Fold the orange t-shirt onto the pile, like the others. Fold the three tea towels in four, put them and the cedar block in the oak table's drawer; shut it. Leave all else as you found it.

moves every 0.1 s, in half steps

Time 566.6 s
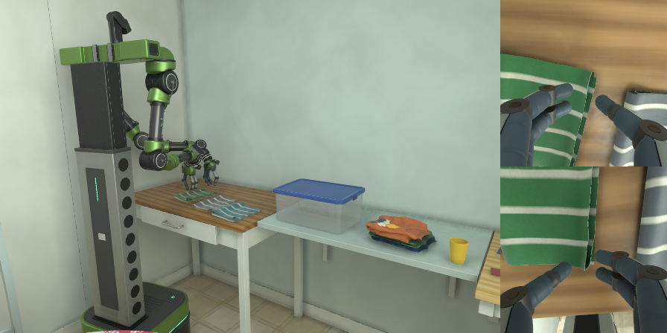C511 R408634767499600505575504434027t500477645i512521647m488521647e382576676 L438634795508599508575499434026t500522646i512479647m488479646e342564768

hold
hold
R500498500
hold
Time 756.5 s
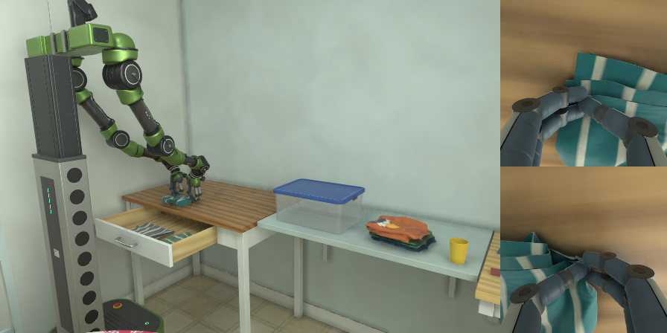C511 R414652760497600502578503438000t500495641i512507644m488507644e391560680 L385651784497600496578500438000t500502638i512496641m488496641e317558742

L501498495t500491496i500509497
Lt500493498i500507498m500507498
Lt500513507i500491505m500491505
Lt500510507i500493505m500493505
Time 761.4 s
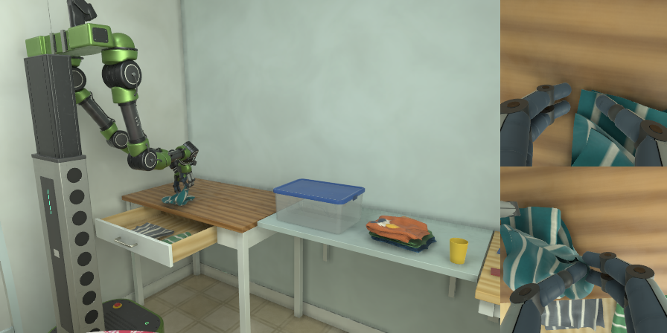C511 R408627750510598517579503438000t500495641i512507644m488507644e376571654 L391651793498598519579513440028t500523645i512477647m488477647e319558740

R476488484503500498500 L496504500
R476492484503500498500 L490504503
R475492485503500498500 L484504508t500503502
R474494483503500498500 L478506511
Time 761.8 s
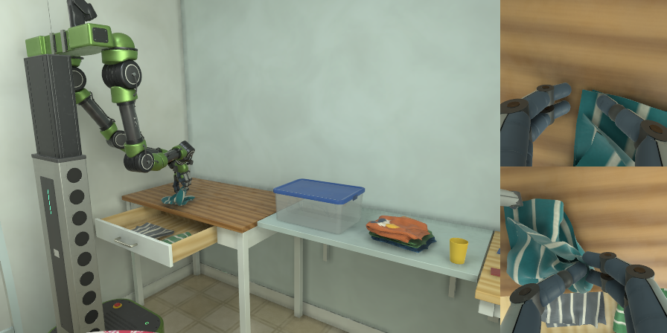C511 R404626747511598519579503439000t500495641i512507644m488507644e373572649 L390650794498598519579513440030t500525646i512477647m488477647e319558740

R473494486503500498500 L475506513
R471496487503500498500 L475506513
R469496488502500496500 L474508511
R469498488502500496500 L474508511
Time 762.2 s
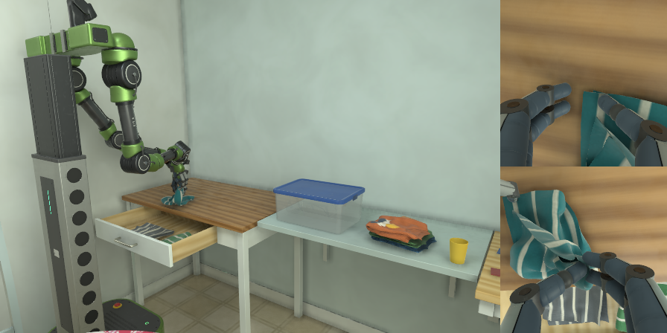C511 R400626745512597521579503439000t500495641i512507644m488507644e371573645 L387650796499598519579513440031t500526646i512477647m488477647e317558741

R470498485502500496500 L472508512t500499500
R471498487505500497500 L472508512
R469498488 L474508511
R469498488503500498500 L474506511t500499500
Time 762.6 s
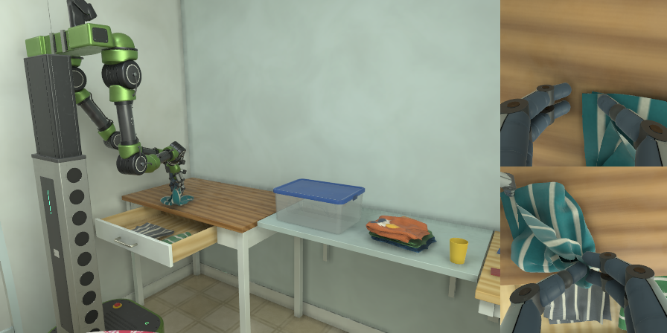C511 R396625743514596523579503439000t500495641i512507644m488507644e368573640 L384650798499598519579513440031t500525646i512477647m488477647e315559741

R471498487503500498500 L474506511
R474498488503500498500 L474506511t500499500
R476498487503500498500 L476506510
R478500487503500498500 L476506510
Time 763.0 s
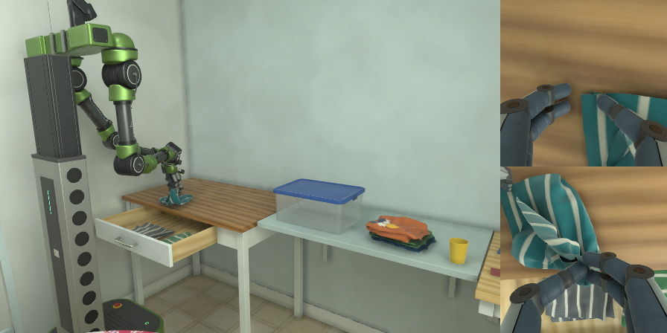C511 R391625741515596525579503439000t500495641i512507644m488507644e367573636 L380650800499598519579513440030t500524645i512477647m488477647e314560741

R478504487 L476506510
R480508486503500498500 L474506511
R480512486 L473506509
R481516488 L475506508
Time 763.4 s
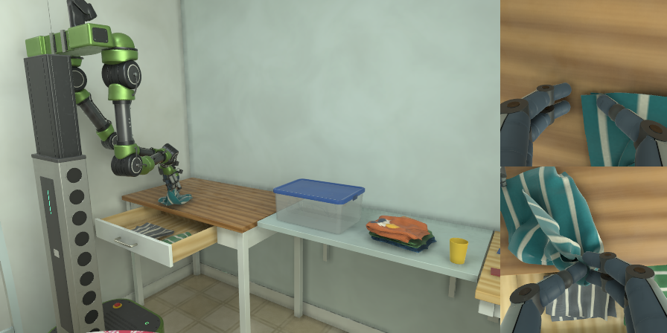C511 R388627739516595526579503439000t500495641i512507644m488507644e366573632 L377650802499598519579513440030t500524645i512477647m488477647e312560742

R481522488502500499500 L475506508
R483526487 L476506510
R483528487502500499500 L476506510
R484530489 L476506510
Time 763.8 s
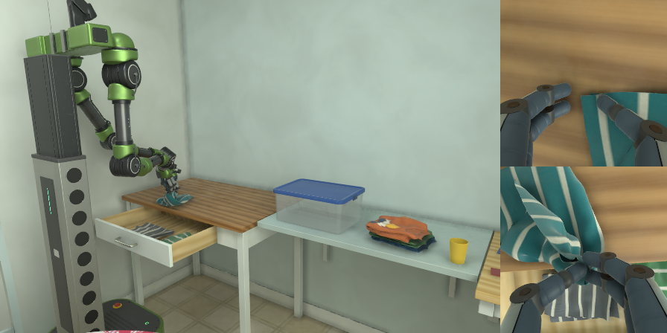C511 R386630737517595527579503439000t500495641i512507644m488507644e365573629 L374650804499598519579513440030t500524645i512477647m488477647e310561742

R484534489501500497500 L476506507
R486536488 L475506508
R488534488502500499500 L476506507
R492524491502500499500 L481506504
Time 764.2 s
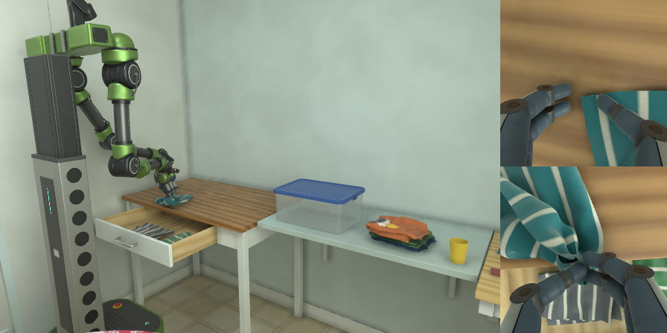C511 R383637735517595527579503439000t500495641i512507644m488507644e364573627 L371650806499598519579513440030t500524645i512477647m488477647e309561742

hold
R496504498 L493506500
hold
hold
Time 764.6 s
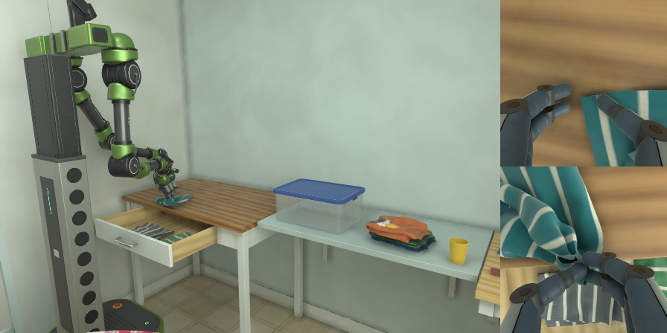C511 R383638735518594528579503439000t500495641i512507644m488507644e364573627 L371650806499598519579513440030t500524645i512477647m488477647e309561742

hold
L495504499
L495498499
L495490499
L496486498
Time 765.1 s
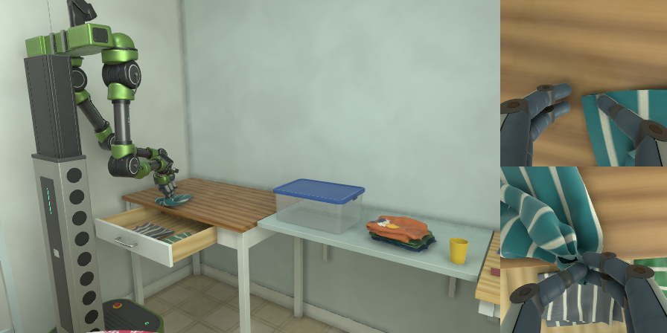C511 R383638735518595527579503439000t500495641i512507644m488507644e364573626 L370650806498598519579513440030t500524646i512477647m488477647e308561742

L498484497498502501500
L503488489492510498500
L506492483484520493500
L508496479478528490500
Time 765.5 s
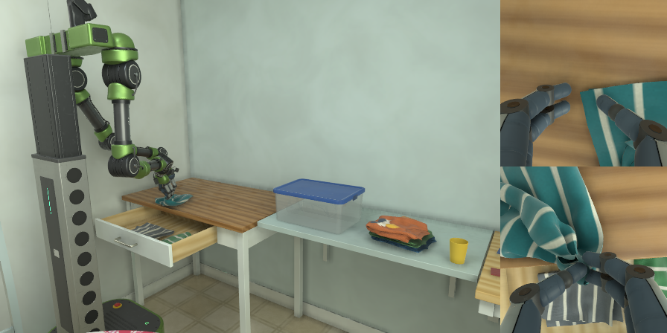C511 R383638735518594527579503439000t500495641i512507644m488507644e364573626 L371648804501599514575509434030t500524646i512477647m488477647e308561742

L508500479475530489500
L507510484481522492500
L503520489488512496500
L500522493
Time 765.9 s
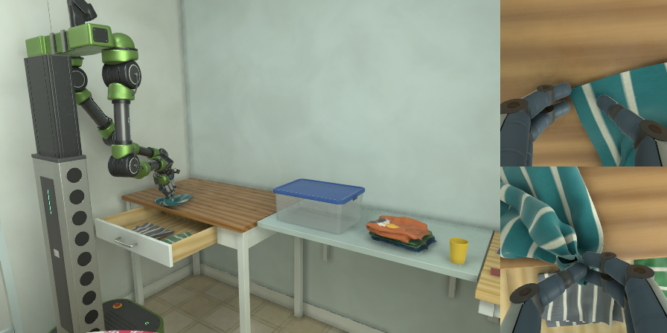C511 R383638735518595527579503439000t500495641i512507644m488507644e364573626 L372650802506600504567499426030t500524646i512477647m488477647e312557749

L498516497
hold
Lt500499500i500501500
L500506496t500494499i500504499m500503500
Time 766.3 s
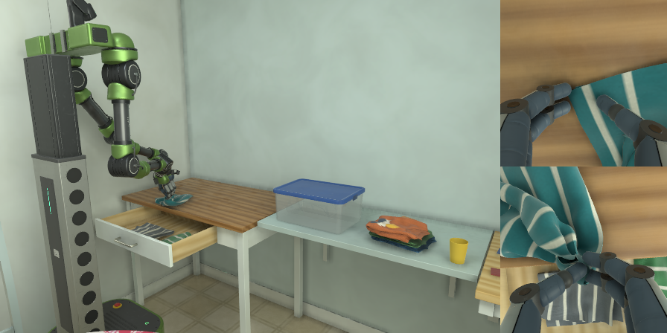C511 R383638735518594527579503439000t500495641i512507644m488507644e364573626 L372651802506600504567499426029t500524646i512478647m488478646e313555751

Lt500488496i500509497m500508498
L501504495t500481492i500515495m500514496
L502504492t500481492i500515495m500516495
Lt500482491i500516494m500517494
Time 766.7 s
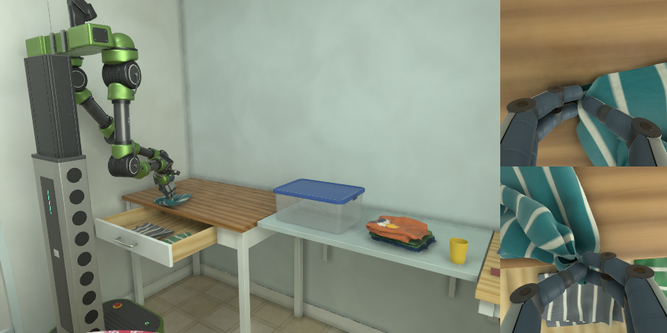C511 R383638735518595527579503439000t500495641i512507644m488507644e364573626 L372652801506600503567499425000t500505639i512492642m488490643e313555751

L503498493t500488495i500512496m500513496
Lt500489495
L501498495i500510496m500512496
L501498495t500487494i500511496m500512495
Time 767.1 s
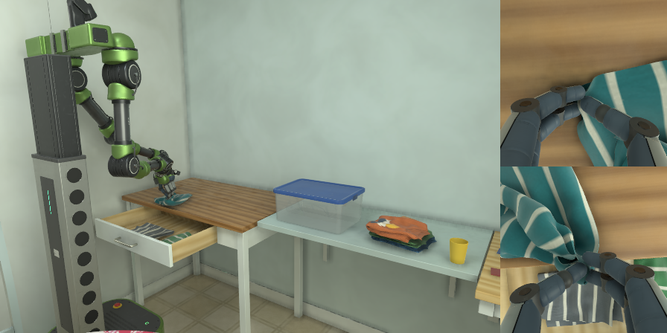C511 R383638735518594527579503439000t500495641i512507644m488507644e364573626 L373652801506600503567498426000t500505640i512493643m488491643e313555750

L501498495m500513495
L503498493
Li500512495
L503496493t500486493m500514494
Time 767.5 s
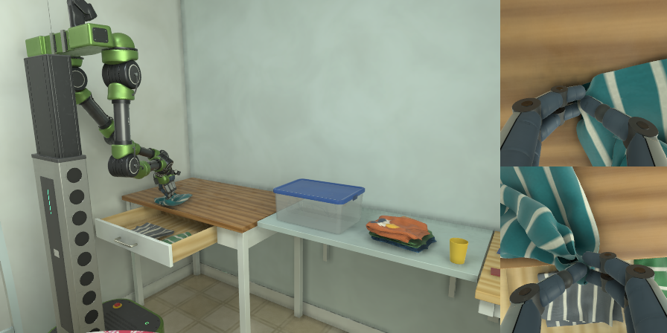C511 R383638735518594527579503439000t500495641i512507644m488507644e364573626 L373652800506600503567498426000t500505640i512493644m488491644e313555750

hold
Li500513494
Lt500485492
Lm500515494
L499496498
L499492498
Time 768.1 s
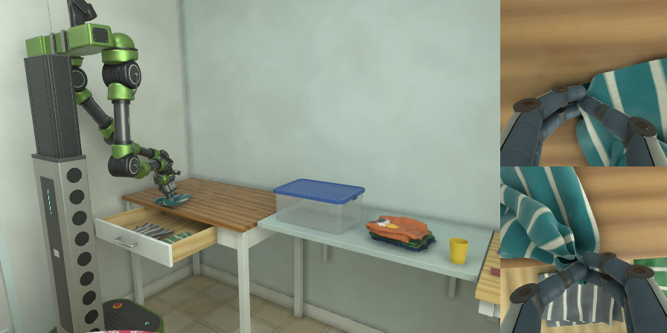C511 R383638735518594527579503439000t500495641i512507644m488507644e364573626 L374652800506600503567498426000t500505641i512494644m488491644e313556749

L499488498
L498480497
L498474497
L498468497
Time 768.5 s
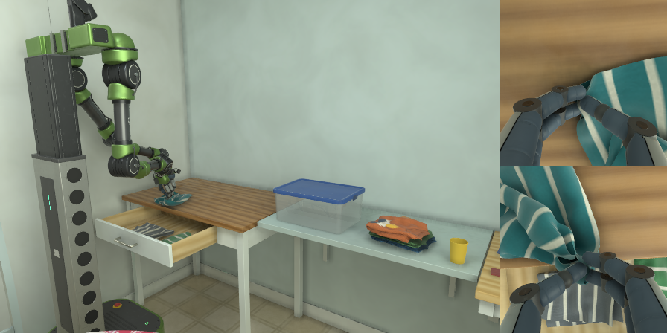C511 R383638735518594527579503439000t500495641i512507644m488507644e364573626 L373649800506600503567498426000t500505641i512494644m488491645e312557748

L499464498
L499472498
L499484498
hold
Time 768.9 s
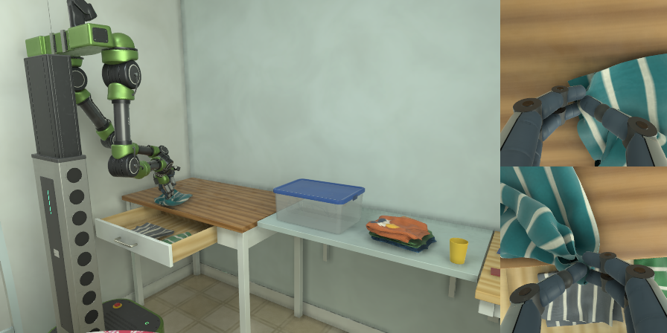C511 R383638735518594527579503439000t500495641i512507644m488507644e364573626 L373645800506600503567498426000t500505641i512494644m488491645e310559746

hold
hold
hold
L505508497
L513516495
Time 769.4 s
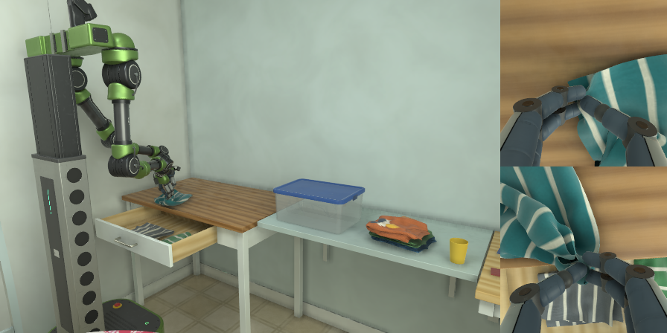C511 R383638735518594527579503439000t500495641i512507644m488507644e364573626 L374645800506600503567498426000t500505641i512494644m488491645e310559746

L517526490
L514528489
L509526488
L507520491
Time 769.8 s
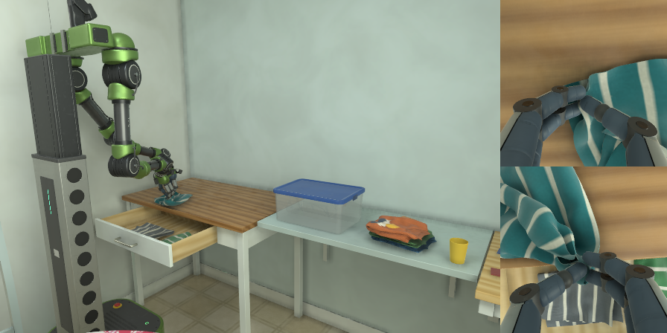C511 R383638735518594527579503439000t500495641i512507644m488507644e364573626 L376650798506600503567498426000t500505641i512494644m488491645e313556748

L503514493
L501508497t500486493m500514494
L497504499t500491496i500508497m500510496
L497500502t500504502i500497501m500499500
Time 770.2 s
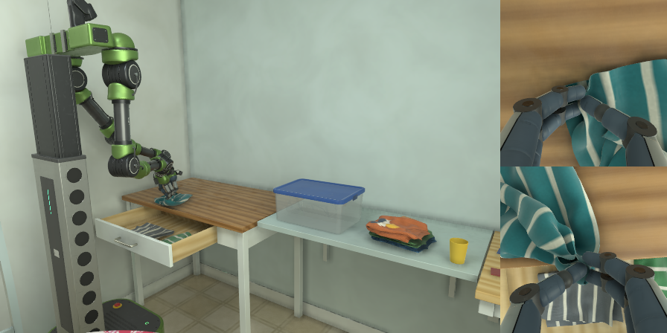C511 R383638735518594527579503439000t500495641i512507644m488507644e364573626 L377652798506600503567498426000t500505641i512493644m488491645e315555749

L494500501t500512504i500490502m500492501
L494500501t500513504i500490502m500491502
L494500501t500515503i500488502m500487502
L493500504t500509502i500494501m500488503
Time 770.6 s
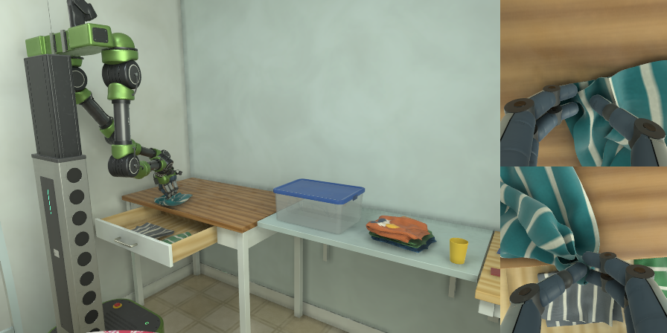C511 R383638735518594527579503439000t500495641i512507644m488507644e364573626 L376651799506600503567498426016t500518645i512483646m488486645e314555749

L491500505t500512501i500493500m500483502
L491500505t500510501i500494500m500485502
L491502505t500513501i500493500m500481502
L491502505t500510500m500484501
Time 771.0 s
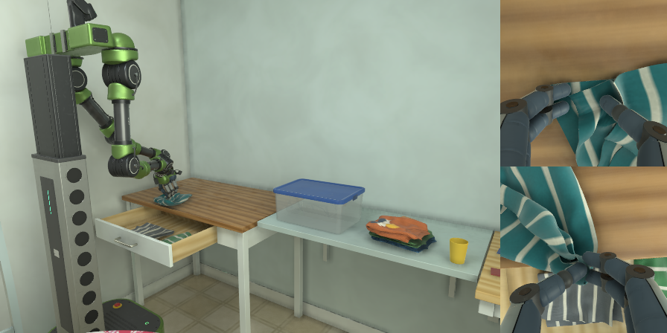C511 R383638735518594527579503439000t500495641i512507644m488507644e364573626 L375651800506600503567498426037t500530646i512476646m488474646e314555750

Lt500508500i500496500m500485501
L492502502t500504500
L492496502t500493499i500506499m500502501
L492490502t500480495i500514496m500515498
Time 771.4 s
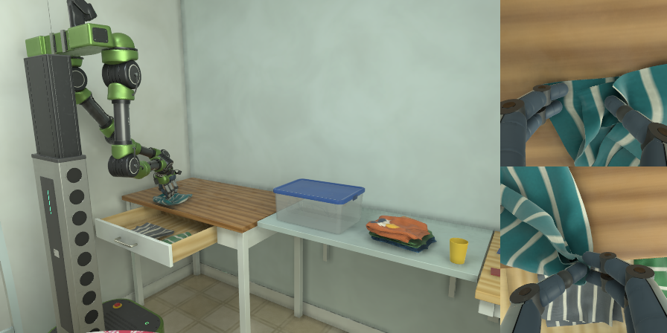C511 R383638735518594527579503439000t500495641i512507644m488507644e364573626 L374651801506600504567499426042t500531645i512476646m488469646e314555750

L490482503t500471491i500521494m500523495
L491480505t500475491i500518494m500522494
L493482504t500510504i500489503m500494502
hold
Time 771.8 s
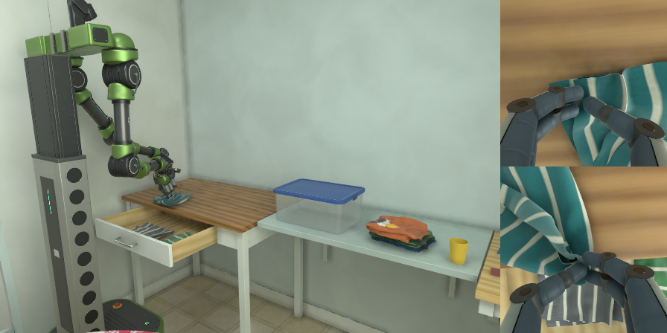C511 R383638735518594527579503439000t500495641i512507644m488507644e364573626 L373649802506600503567498426012t500514641i512486644m488484644e312556749

hold
hold
hold
L498496492497492502500t500504500i500496500m500496500
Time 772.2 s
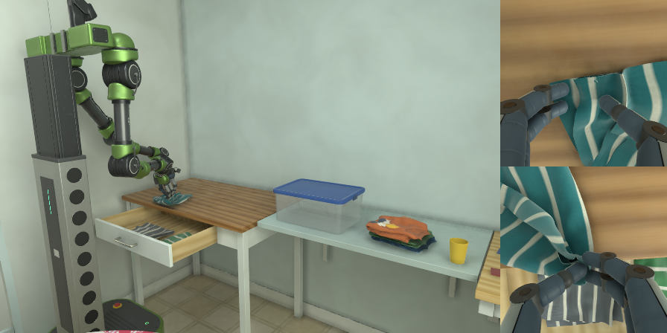C511 R383638735518595527579503439000t500495641i512507644m488507644e364573626 L373648802506600503567498426036t500527646i512475646m488474646e312556749

L496494489495486503500t500504500i500495500m500496500
L493496492492478502500t500506500i500494500m500494500
L491502501493478500500t500503500m500496500
L492508507495482496500t500503500i500496500m500496500
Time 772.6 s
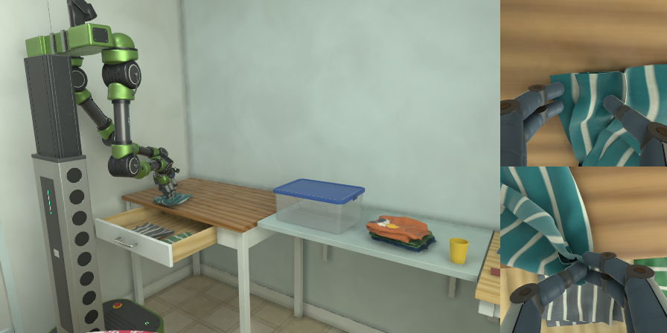C511 R383638735518594527579503439000t500495641i512507644m488507644e364573626 L372648801505600500575496434046t500532646i512469646m488469646e311557748

L492514507497488495500t500502500m500498500
L495516503
L497514499498496497500
L499508498
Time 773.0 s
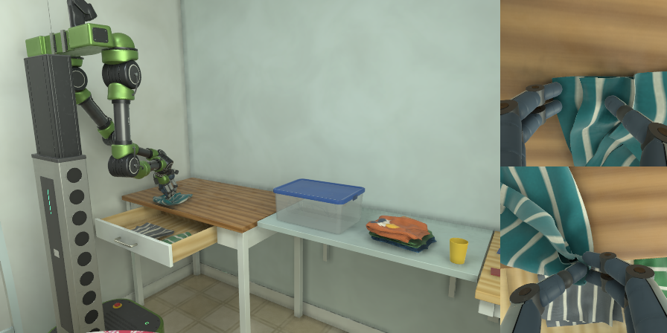C511 R383638735518594527579503439000t500495641i512507644m488507644e364573626 L372651802507600499577494437050t500534646i512467646m488467646e311556750

L499504498499500498500t500499500
Lt500493499i500505500m500505500
L497502499t500497500i500503500m500503501
L496502500499500498500t500495499i500504500m500503500
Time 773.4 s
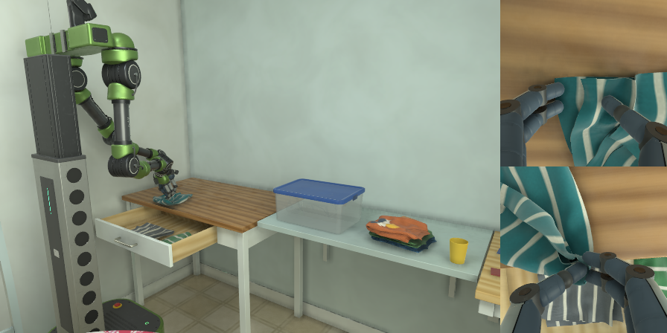C511 R383638735518594527579503439000t500495641i512507644m488507644e364573626 L372651802507600499577493437043t500530645i512470646m488470646e311556751

L494502501t500488497i500509498m500510499
L494502501498500497500t500499500i500501500m500500501
L494502501t500491498i500508499m500508499
L493500500t500483495i500515497m500514497
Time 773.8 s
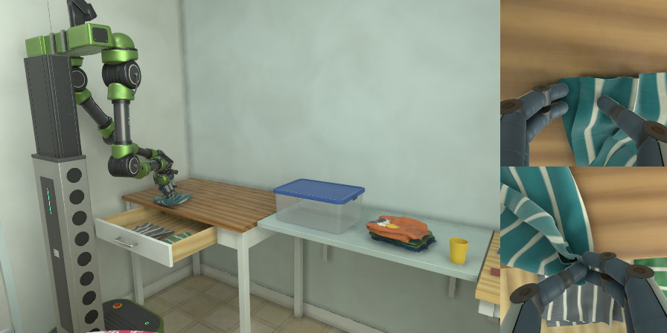C511 R383638735518594527579503439000t500495641i512507644m488507644e364573626 L371651803509600498577492437029t500522644i512476646m488476645e311555751

L493500500499500498500t500476490i500520494m500518495
L494500501496500498500t500480491i500518494m500517495
L495498503t500492498i500509498m500509498
L495498503498502497500t500502504i500501502m500502502
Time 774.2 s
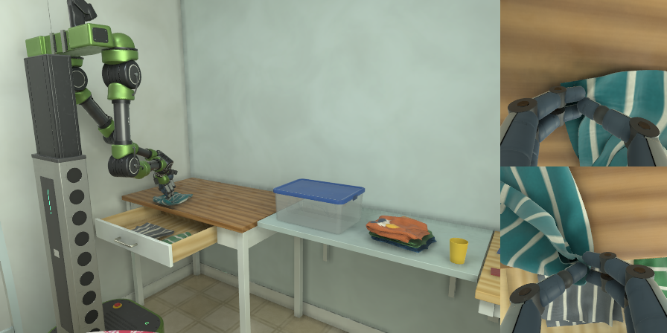C511 R383638735518594527579503439000t500495641i512507644m488507644e364573626 L370651803510599496577490437000t500502637i512493641m488493641e311554753

L494498501t500506506i500497503m500497503
Lt500506505i500497503m500497503
Lt500505503i500497502m500497502
Lt500515504i500488503m500489503
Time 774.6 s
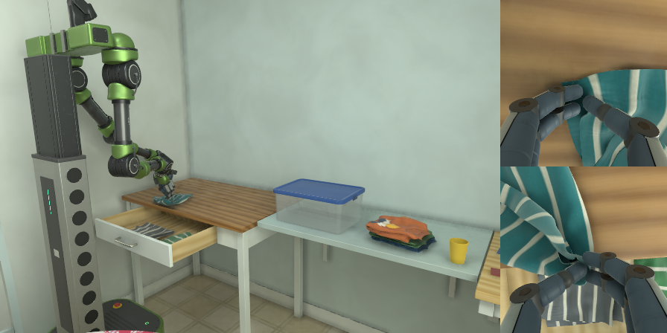C511 R383638735518594527579503439000t500495641i512507644m488507644e364573626 L369651804511599496577489437002t500509642i512490644m488489645e311554754

Li500488502
Li500487503m500490502
Lt500506501i500489502m500491501
Li500491502m500492502
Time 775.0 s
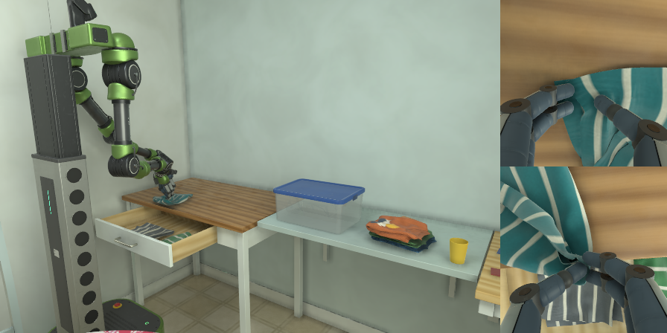C511 R383638735518594527579503439000t500495641i512507644m488507644e364573626 L370651804511599496577489436024t500521645i512480646m488481646e311554753

Li500492502
Li500493502m500495502
Lt500500501m500495501
Lm500495501
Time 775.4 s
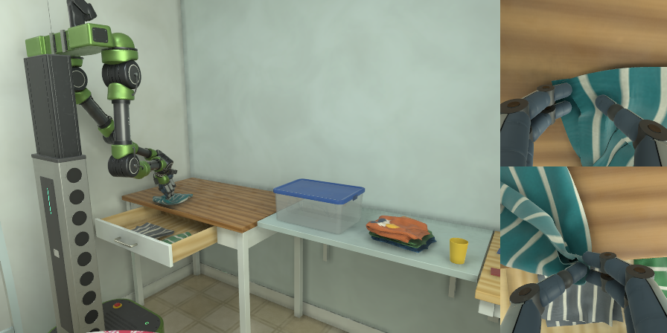C511 R383638735518594527579503439000t500495641i512507644m488507644e364573626 L370651804511599496577490436027t500522646i512478646m488479646e311554753

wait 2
Lt500500499
Li500495502
L497504495503498505500m500497502
L497504495505498509500t500498499i500499500m500499500
L499506494505498509500t500488496i500509497m500509497
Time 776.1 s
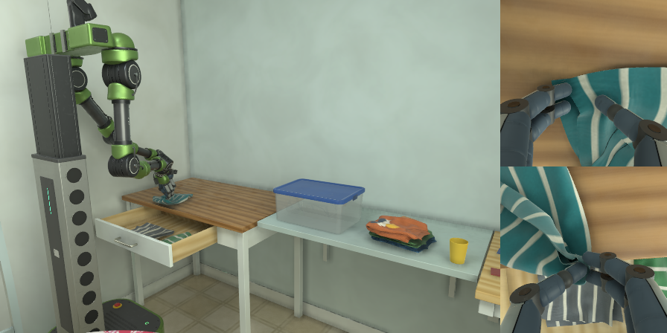C511 R383638735518594527579503439000t500495641i512507644m488507644e364573626 L370651804509600498577492437027t500522645i512478647m488478647e310555752

L499504494503500505500t500479491i500516494m500516494
Lt500477489i500519493m500519493
Lt500483492i500515495m500515495
L499498498t500490496i500510497m500510497
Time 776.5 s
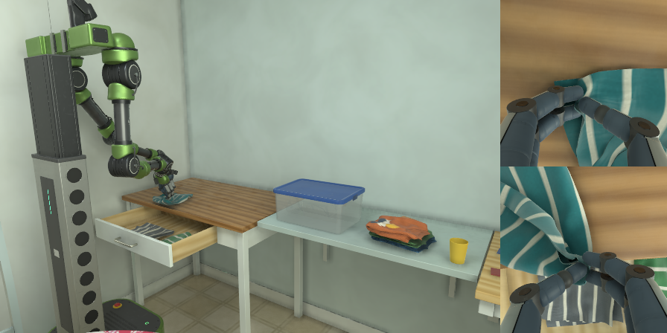C511 R383638735518595527579503439000t500495641i512507644m488507644e364573626 L370652803506600499577495437000t500503638i512491642m488492642e311555751

Lt500491497i500510497
L501498497501500502500t500490496i500511496m500510497
Lt500489495i500512495m500511496
hold
L501498497503500501500t500488494i500513495m500512495
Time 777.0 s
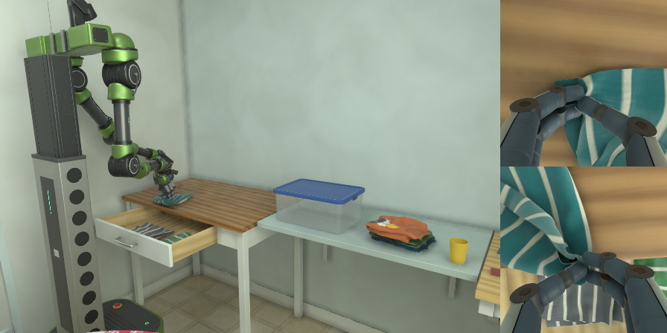C511 R383638735518594527579503439000t500495641i512507644m488507644e364573626 L370652803506600499577495437000t500503639i512492643m488493643e311555751

L501496497
hold
L501496497501500502500t500487493i500513494
hold
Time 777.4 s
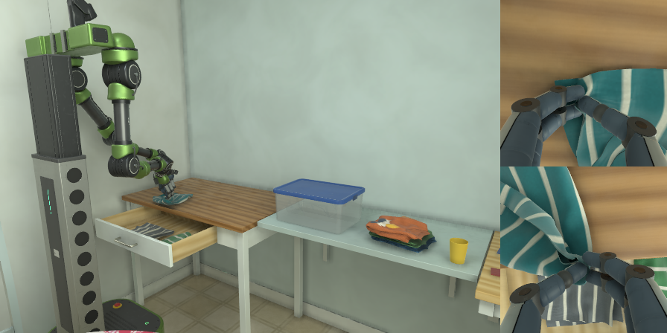C511 R383638735518594527579503439000t500495641i512507644m488507644e364573626 L370651803505600501577496437000t500503640i512492644m488493644e311556750

Lm500512494
L499496498
L499492498
L498486497
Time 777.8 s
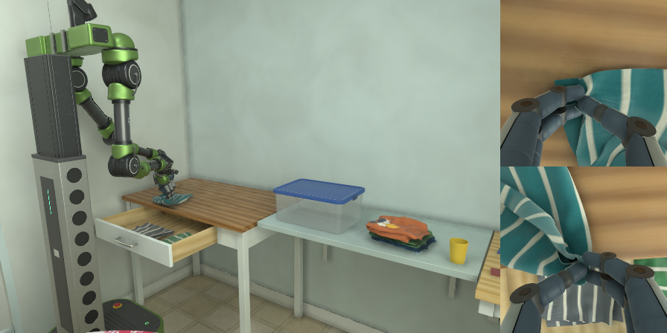C511 R383638735518595527579503439000t500495641i512507644m488507644e364573626 L370651803505600501577497437000t500503640i512492644m488493644e311556750

L498480497
L498472497
L499466498
L499464498
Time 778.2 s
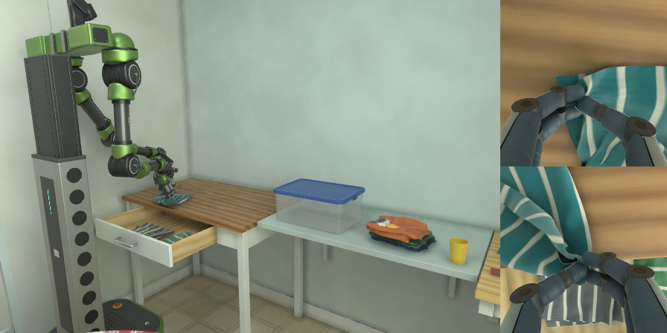C511 R383638735518594527579503439000t500495641i512507644m488507644e364573626 L370647803505600501577497437000t500503640i512492644m488493644e309558748

L499474498
hold
hold
hold
